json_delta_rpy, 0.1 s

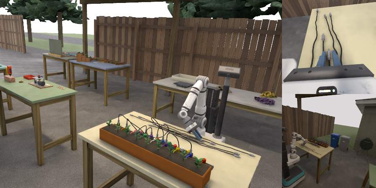R 399 166 30, -2 77 -64, 100 3 0, 21. Base. Camera 1868 740 816, -74 -61 -29, -65 76 6

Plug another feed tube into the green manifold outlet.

{"arm": {"position": {"x": -0.3, "y": 0.3, "z": -4.9}}}
